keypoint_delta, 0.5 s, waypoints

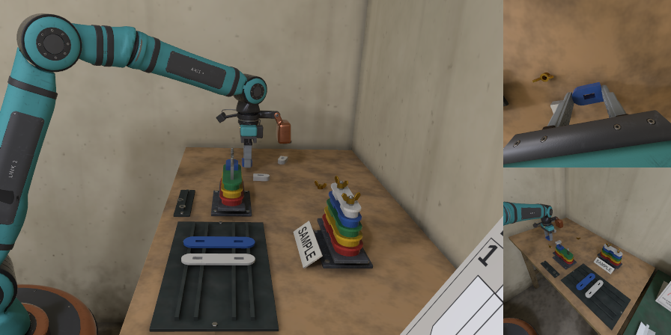R 0 429 1295, 0 100 0, -5 0 100, 51. Camera 465, 1 33 94, 100 -3 0

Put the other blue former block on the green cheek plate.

R485384371499500510501500490
